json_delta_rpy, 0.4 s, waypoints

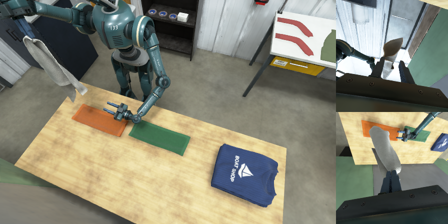R 472 -89 1483, 33 31 -89, -40 90 16, 3. L 482 102 1009, 1 -97 26, 100 2 0, 39. Base. Camera 835 686 1936, -43 -19 -88, -35 93 -3

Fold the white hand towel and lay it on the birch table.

{"right": {"position": {"x": -5.0, "y": 4.7, "z": -0.2}, "rotation": {"roll": 0.4, "pitch": -0.5, "yaw": 0.5}, "grip": 0.02}, "left": {"position": {"x": -1.5, "y": -7.6, "z": -1.1}, "rotation": {"roll": -0.5, "pitch": 0.0, "yaw": 0.0}}, "base": {"forward": 0.0, "left": 0.1, "turn_left": 0.0}}
